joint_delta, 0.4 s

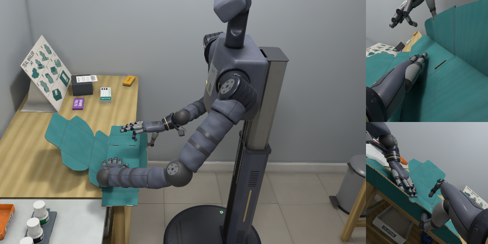R joints -14 21 -45 120 -50 -44 59, 395 -47 865, 53 11 -84, 82 17 54, 86, tips 16 14 108, 16 78 108, 4 153 102, -18 147 95, -38 123 85. L joints 39 28 -63 60 110 -57 -94, 497 86 762, 0 -27 -96, 7 96 -27, 30, tips 56 -104 74, 26 -143 97, 3 -154 101, -19 -144 98, -40 -123 85. Torso joints 772. Base. Camera 396 1326 1880, -11 -83 -54, -99 9 7

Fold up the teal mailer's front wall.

R680482500458823324335498t499502499i500501500m500500499r500501498l500500500 L509496478496470511529485t500500500i500506507m500514514r501503503l500501500 T499 B500500500
